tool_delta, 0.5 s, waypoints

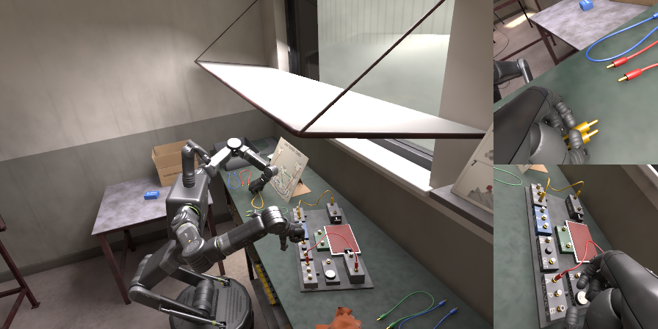R 62 800 932, -2 100 2, 65 0 76, 14, tips 17 26 106, 17 67 107, 7 44 74, -10 40 66, -21 39 60. L -65 1024 1741, 1 94 34, 100 -1 1, 0, tips 21 -40 99, 18 -62 108, 6 -44 74, -10 -40 66, -22 -39 59. Base. Camera 1025, -6 42 90, 99 13 0

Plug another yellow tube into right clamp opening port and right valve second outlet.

R500501500500500500500t500500500i499500500m500500500r500500499l499500499 L497501509501500500501t497501507i500500500m500500500r500500500l500500500 B500500500
